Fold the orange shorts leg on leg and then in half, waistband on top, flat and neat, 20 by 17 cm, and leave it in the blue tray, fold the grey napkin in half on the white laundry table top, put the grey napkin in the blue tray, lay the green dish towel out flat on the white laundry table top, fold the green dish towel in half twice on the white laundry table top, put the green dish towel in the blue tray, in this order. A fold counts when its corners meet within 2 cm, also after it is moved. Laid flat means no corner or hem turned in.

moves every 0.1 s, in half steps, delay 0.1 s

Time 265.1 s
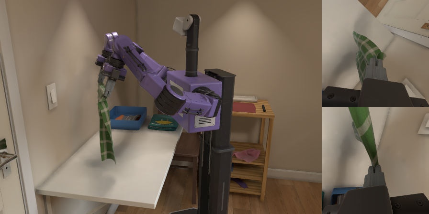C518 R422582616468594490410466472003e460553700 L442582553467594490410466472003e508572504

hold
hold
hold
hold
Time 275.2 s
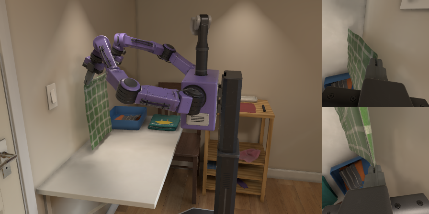C518 R418584684455589510413454519003e510558725 L404584618456589510413455519003e466575549

R451502505502500508500 L450502504501500506500
R456506503 L456504503501500506500
R484514499500500504500 L484514499
R513526495 L515526494
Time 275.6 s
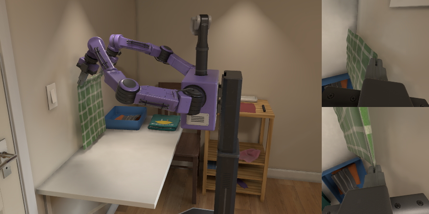C518 R410584685452587511415451518003e505560721 L395585619453587511415452519003e464577553

R538534491 L538536491
R548538488 L549540490
R554546487499500498500e522510538 L553548488499500498500
R559556487500500496500e522514538 L558556485498500496500
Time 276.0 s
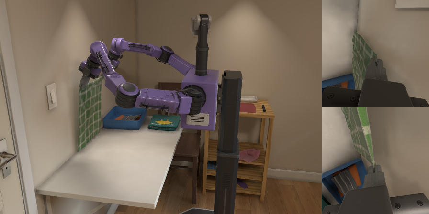C518 R414590684451586511416449518003e508561725 L399590618451587511416450519003e465581548

R563564487499500494500e519516535 L561562486499500494500
R565564486499500494500 L565562486499500494500
R569568486498500492500 L569566486498500492500
R573572484497500490500 L573572484497500490500e514540461
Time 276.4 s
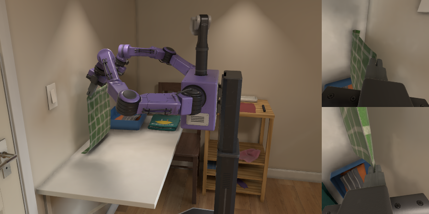C518 R424600682453587510414451518003e512563732 L409600616453588511414452519003e466587540

R575578483498500488500e516516526 L575578483498500488500
R573578484497500486500e515520524 L573580484497500486500
R573580484497502486500e513520520 L573580484497500486500
R573578484498502488500e512518519 L575580483495500487500
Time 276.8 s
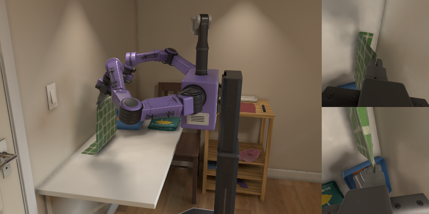C518 R436612679458590509412457519003e515566737 L421612613458590510412457520003e469594534

R575578483498500488500e510520519 L575578483496500488500
R575578483498500488500 L575578483496500488500
R575578483498500488500 L575578483498500488500
R575578483498500488500 L575580483498500488500
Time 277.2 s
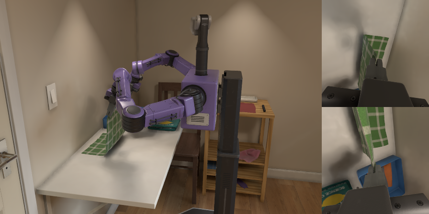C518 R449626676464593508409463520003e517569740 L434626610464593508409464520003e473600528

R575580483498500488500 L575580483498500488500
R575578483496500488500e502528512 L575578483498500488500
R575578483496500488500e498532510 L575578483497500486500
R575578483495500487500e497532508 L576578485497500486500
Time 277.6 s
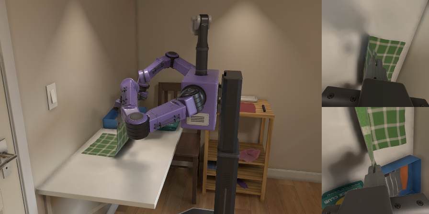C518 R461639673471595507407470520003e518572742 L447639607471595507407470521003e477605523

R575578483498500488500e494530505 L573580484496500488500
R575578483498500488500 L573580484496500488500
R575580483498500488500 L573578484496500488500
R575578483498500488500 L575578483498500488500
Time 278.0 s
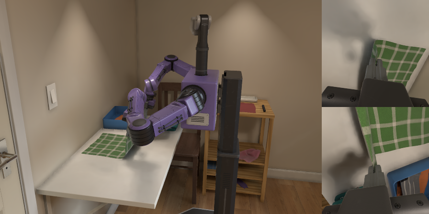C518 R474653670477597505405477521003e517578743 L459653605478597505405477521003e481610519

R575578483496500488500e487538498 L575578483498500488500
R573576484495500487500e488540499 L573576484498500488500
R563564487497500486500e490538498 L563562487497500486500e523526488
R551548489497500486500 L551548489497500486500e517522493
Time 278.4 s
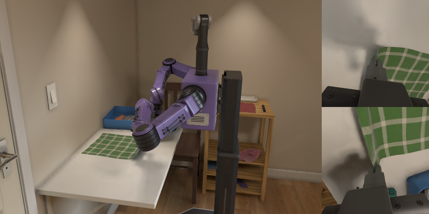C518 R487666667484599503404484521003e515584742 L472666602484599504404484521003e486615516

R543536491497500486500 L543536491496500484500e512518496
R538532491496500484500 L538532491496500484500
R538532491496500484500 L539532493496500484500
R537530492496500484500 L537530492497500486500
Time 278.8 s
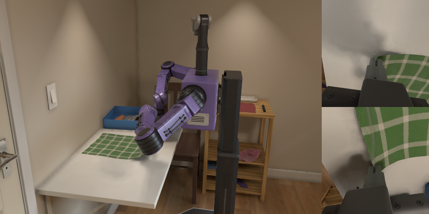C518 R495674666492600502403492521003e513588742 L480674600493600502403493521003e489618515

R524520494 L525520496499502489500
R512510498499500494500
L504504498
hold
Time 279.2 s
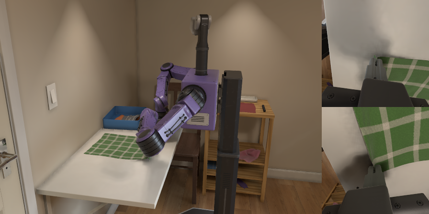C518 R499678665499600500402499521003e512591741 L485678599500600501402500522003e490619515

hold
hold
R497506499 L498506501
R496512500 L496512502
R494516501 L493516504
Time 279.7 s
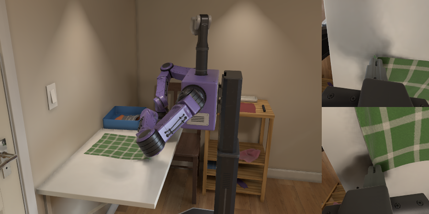C518 R499678665500600500402500521003e512591741 L485678599500600501403500522003e490619515

R490514503 L490514503
R488512502 L488510502
R486510503 L488510502
R486510503e499510503 L486510503
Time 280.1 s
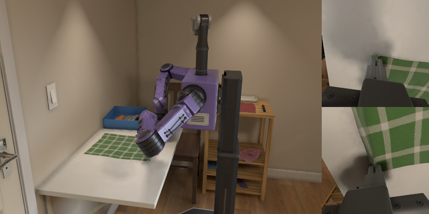C518 R498681665500600500402500521003e512592741 L483681599500600501403500522003e489620516

R486510503e503512501 L487510505
R490510503 L490510503
R496510502 L496508502
R500508500 L500508500
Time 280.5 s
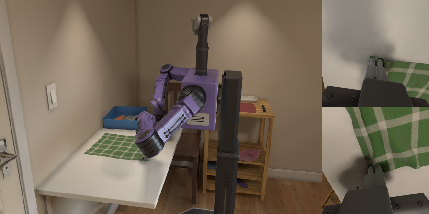C518 R496682665500600500402500521003e512594741 L481682600500600500402500522003e489621516

R502508499 L500508500
hold
R500506500
hold
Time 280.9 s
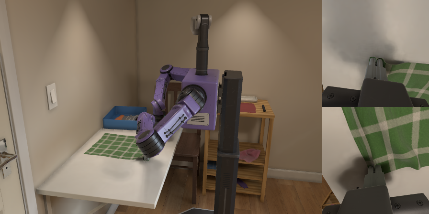C518 R496683665499600500402499521003e512594740 L481683600500600501403500522003e489621516

hold
R506506499499500498510 L506508499497500499510
R510506497499500498507 L512508496497500499507
R516506496 L516508496
R518506495500502500505 L518506495500498500505
R520506496 L520504494
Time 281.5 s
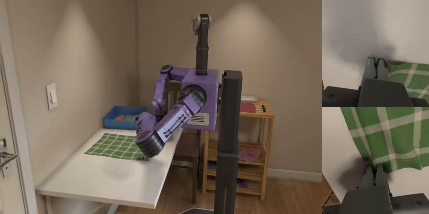C518 R497683665500600500402500521009e512594740 L482683600500600500403500522009e489621516

R519506497500500500504 L520504494500500500505
R519506497 L518504495499500498500
R517506498501500497505 L516504496499500498504
R514506497 L514504497
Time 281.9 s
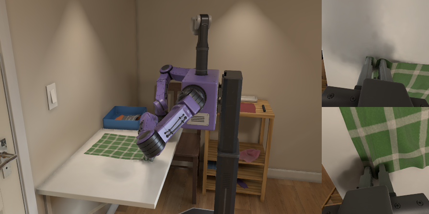C518 R499683664499600500402499521017e512594740 L485683599499600500402499522018e490621516

R514506497501500497504 L514504497500500500505
R514506497500500500500 L513504495e509506495
R514506497500500500504 L512504496500500500504
R514506497 L512504496499500498500
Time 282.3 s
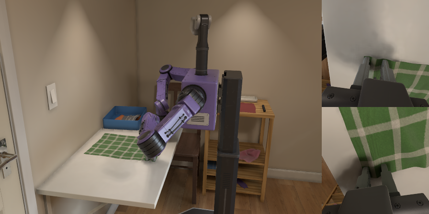C518 R501683664500600500402500522026e511594740 L487683599499600500402499522026e491621515

R514506497499500498504 L512506496499500498504
R514506497 L513506495
R515506499500500500505 L514504497500500500504
R515506499 L514504497
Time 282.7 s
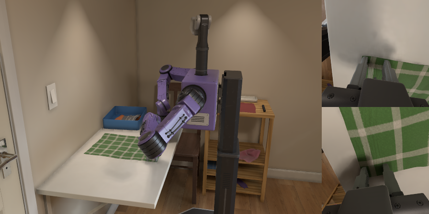C518 R503683663500600500402500522033e511594740 L488683598500600500402500522034e491621515

R515506499502500499504 L514504497500500500505
R512506498e499512498 L513504495
R514506497499500498505e500508500 L513506495499500498504
R514506497e503512501 L512506498
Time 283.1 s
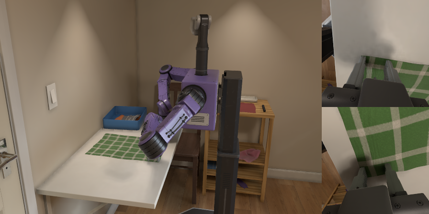C518 R505683663500600500402500522041e511594740 L490683598500600500402500522042e492621514

R514506497 L511508499
hold
R506504499
R504496500
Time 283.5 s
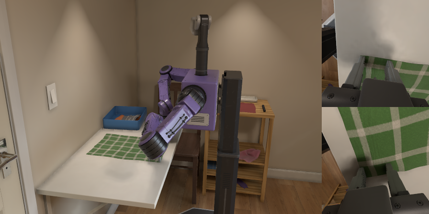C518 R506683663500600500402500522045e511595740 L492683598500600500402500522045e492621514

R504486500
hold
R502488499
hold
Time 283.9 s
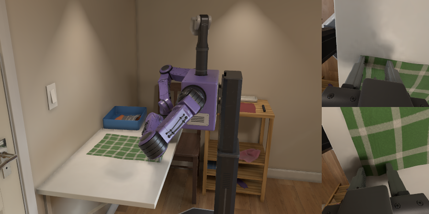C518 R507682663500600500402500522046e511594740 L492683598500600500402500522045e492621514

hold
R500500500
L504506500499500498500
R498494501501500497500 L504500498498500492500
R496486502501498493500 L504492498496500484500
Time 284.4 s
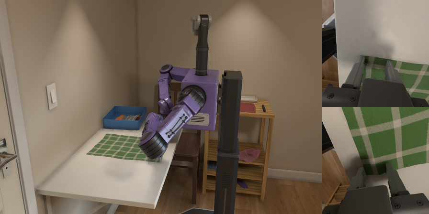C518 R507681663500600500402500522046e511594740 L492683598500600500402500522045e492621514

R494480501499498489500 L502486499495500478500
R489476501499500489500 L496476500495500478500
R471460504498500492500 L474456507496500484500
R448444509e512466510 L452438512
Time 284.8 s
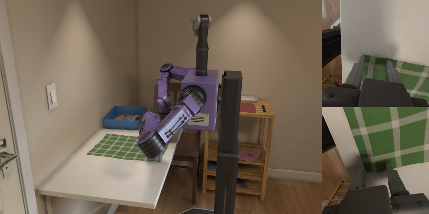C518 R506678663505600499402505521046e512591741 L492681598510599498403511522046e490621515

R430432512e514462509 L432424518e467478519
R423428513e510464502 L426420519
R423428513e507466501 L424420519
R423428513 L424420519501500502500
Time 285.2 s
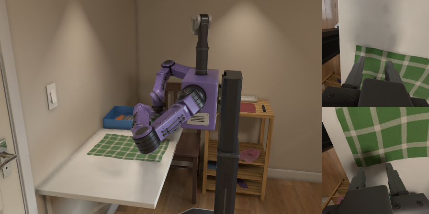C518 R496668665507600499403507521046e514585742 L482670600514599496403515522046e485617519

R419428513502500504500 L418424520501500506500
R417432514501500506500 L413428523503500510500
R414432513502500508500 L408432523503500514500
R413432514502500508500e493478486 L407432524503500514500
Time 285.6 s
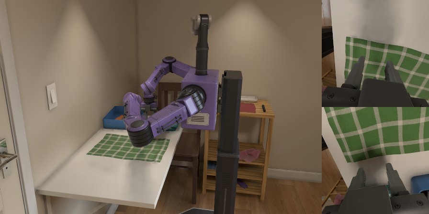C518 R483656667506600499402506521046e514579741 L469656604512599497403512522046e478612523

R413432514502500508500 L407432524504500516500
R419436513502500508500 L411436524503500514500
R442454510 L437454517502500512500
hold
